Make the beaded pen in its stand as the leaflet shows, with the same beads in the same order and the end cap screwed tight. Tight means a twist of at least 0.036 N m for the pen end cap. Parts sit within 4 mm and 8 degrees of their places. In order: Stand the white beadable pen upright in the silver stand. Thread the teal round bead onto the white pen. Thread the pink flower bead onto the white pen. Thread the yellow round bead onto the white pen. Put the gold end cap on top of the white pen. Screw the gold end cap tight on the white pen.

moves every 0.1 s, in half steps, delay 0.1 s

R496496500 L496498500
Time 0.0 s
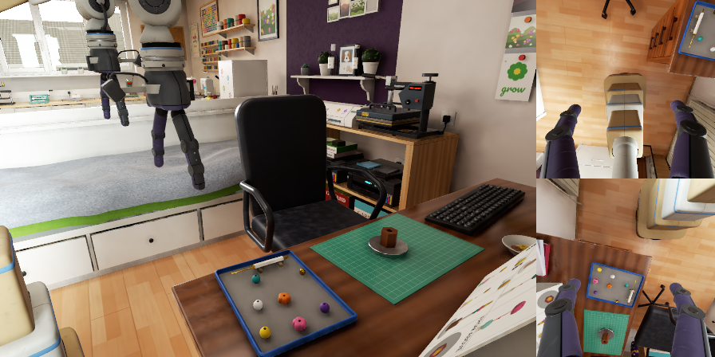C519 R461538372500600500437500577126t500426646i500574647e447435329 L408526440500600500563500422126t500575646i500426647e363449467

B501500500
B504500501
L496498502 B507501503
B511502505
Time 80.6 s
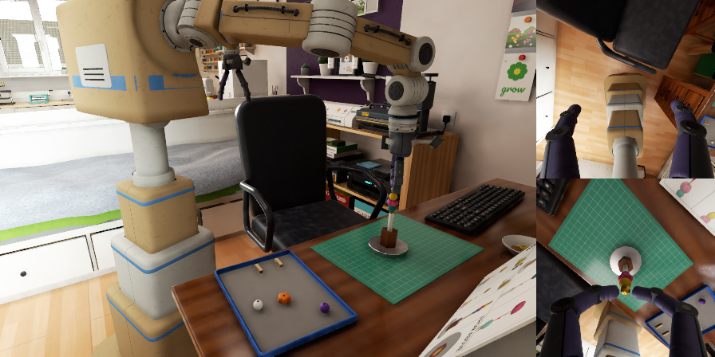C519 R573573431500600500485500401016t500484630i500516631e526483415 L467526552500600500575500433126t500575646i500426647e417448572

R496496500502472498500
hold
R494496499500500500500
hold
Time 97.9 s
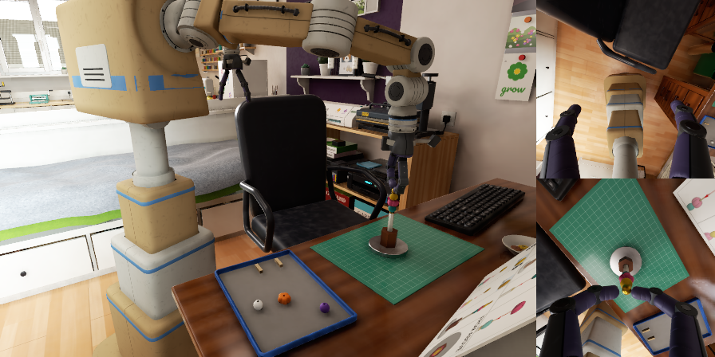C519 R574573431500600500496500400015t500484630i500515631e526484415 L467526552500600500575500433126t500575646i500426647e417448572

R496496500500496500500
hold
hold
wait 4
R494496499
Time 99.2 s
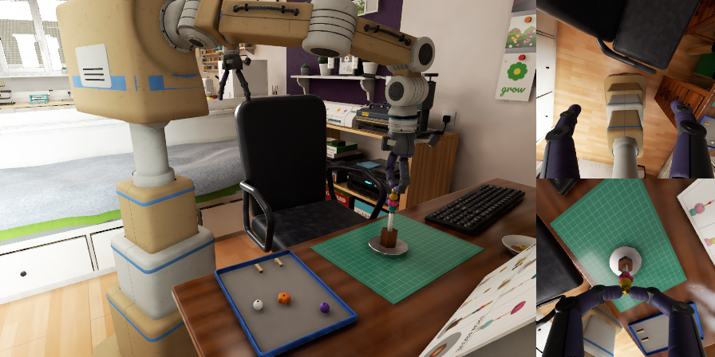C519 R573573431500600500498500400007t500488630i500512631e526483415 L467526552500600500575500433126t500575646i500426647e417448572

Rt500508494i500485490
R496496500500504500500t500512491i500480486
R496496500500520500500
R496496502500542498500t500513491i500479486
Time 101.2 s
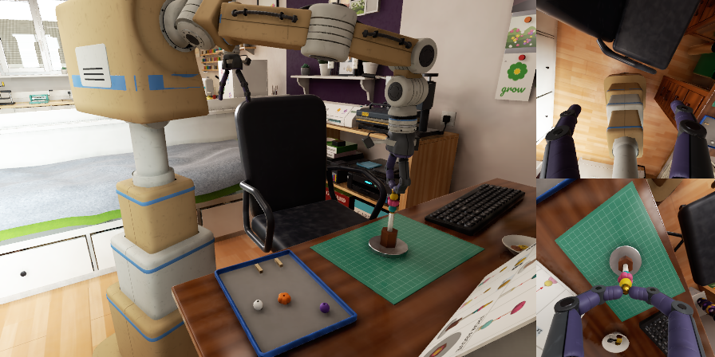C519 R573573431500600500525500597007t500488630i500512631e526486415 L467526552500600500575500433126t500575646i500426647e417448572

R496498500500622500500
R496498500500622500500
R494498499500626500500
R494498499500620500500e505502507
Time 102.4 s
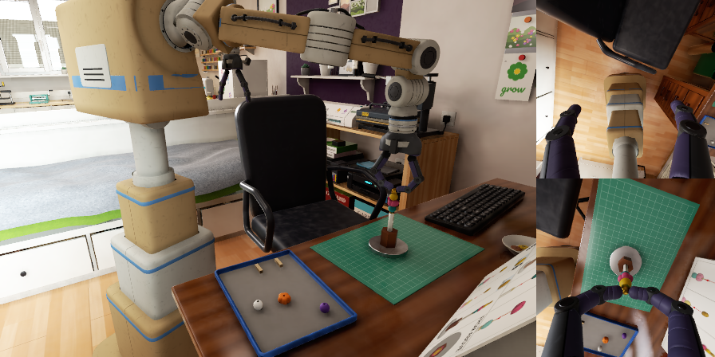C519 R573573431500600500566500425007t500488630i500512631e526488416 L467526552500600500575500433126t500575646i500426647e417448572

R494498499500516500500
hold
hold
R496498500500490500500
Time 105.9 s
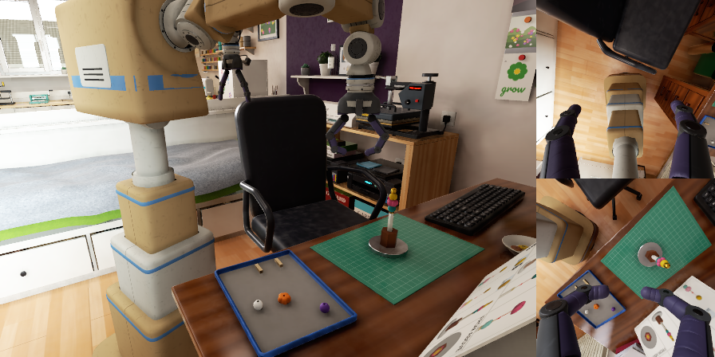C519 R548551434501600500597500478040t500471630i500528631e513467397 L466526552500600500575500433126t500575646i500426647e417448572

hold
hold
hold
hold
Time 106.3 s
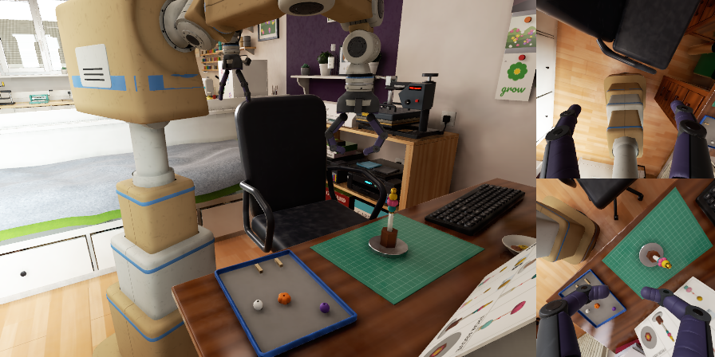C519 R548551434500600500597500478040t500471630i500528631e513467397 L467526552500600500575500433126t500575646i500426647e417448572

hold
hold
hold
hold
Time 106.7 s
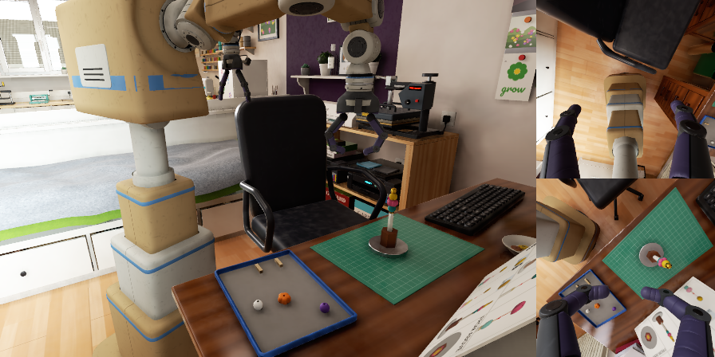C519 R548551434500600500597500478040t500471630i500528631e513467397 L467526552500600500575500433126t500575646i500426647e417448572

done
